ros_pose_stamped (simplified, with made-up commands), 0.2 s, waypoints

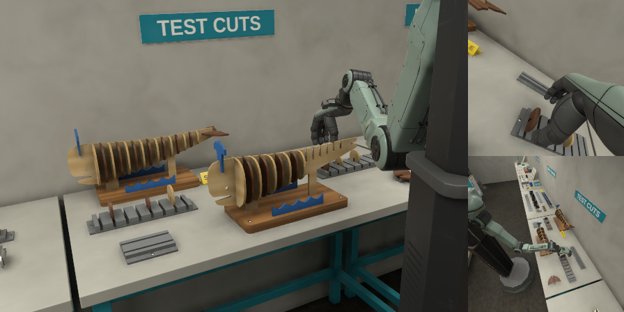R 736 67 906, 6 3 -100, 94 33 7, 79, tips 19 7 148, 27 106 150, 5 105 149, -16 106 146. Base. Camera -574 341 1307, 95 2 -31, 1 -100 -5
pose: {position: {x: 0.7360, y: 0.0671, z: 0.9060}, orientation: {x: 0.578, y: 0.815, z: 0.029, w: 0.017}}
gripper: {position: 0.0786}
thumb: {thumb_x: 0.0192, thumb_y: 0.0073, thumb_z: 0.1484}
index: {index_x: 0.0269, index_y: 0.1055, index_z: 0.1501}
middle: {middle_x: 0.0054, middle_y: 0.1045, middle_z: 0.1494}
ring: {ring_x: -0.0162, ring_y: 0.1058, ring_z: 0.1457}
base: {forward: 0.0000, left: 0.0000, turn_left: 0.000}

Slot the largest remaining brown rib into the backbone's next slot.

pose: {position: {x: 0.7361, y: 0.0671, z: 0.8939}, orientation: {x: 0.578, y: 0.815, z: 0.029, w: 0.018}}
gripper: {position: 0.0756}
thumb: {thumb_x: 0.0192, thumb_y: 0.0103, thumb_z: 0.1484}
index: {index_x: 0.0269, index_y: 0.1045, index_z: 0.1501}
middle: {middle_x: 0.0054, middle_y: 0.1025, middle_z: 0.1494}
ring: {ring_x: -0.0161, ring_y: 0.1054, ring_z: 0.1449}
